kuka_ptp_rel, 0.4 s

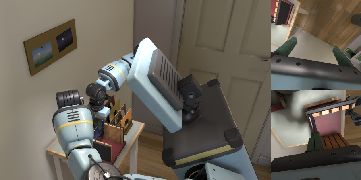R joints -28 140 53 105 112 -71 -19, 503 -227 940, 0 0 -100, -95 30 0, 0. L joints 141 18 -88 81 -71 102 -115, 523 66 1090, 0 0 -100, 0 100 0, 110. Torso joints 376. Base. Camera 267 721 1770, 5 -84 -53, -100 -8 3

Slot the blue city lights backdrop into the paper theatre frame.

R: PTP_REL {A1 -5.22, A2 -1.39, A3 2.96, A4 0.39, A5 -4.60, A6 -0.12, A7 1.81}
R: GRIP(0.0)
